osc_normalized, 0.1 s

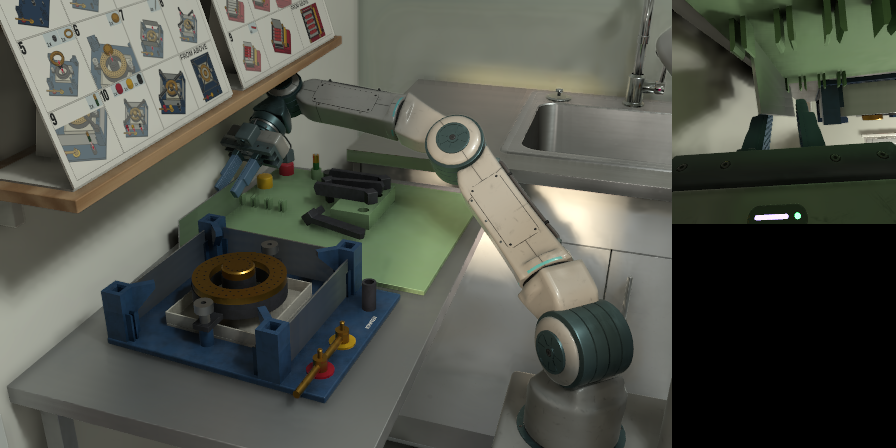R 685 -100 67, 17 83 -54, -98 20 0, 24. Base. Camera 57 1060 623, 31 -85 -43, -94 -34 -1

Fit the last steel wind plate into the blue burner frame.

[0.000, 0.000, 0.000, 0.000, 0.000, 0.000, 0.61, 0.000, 0.000, 0.000]
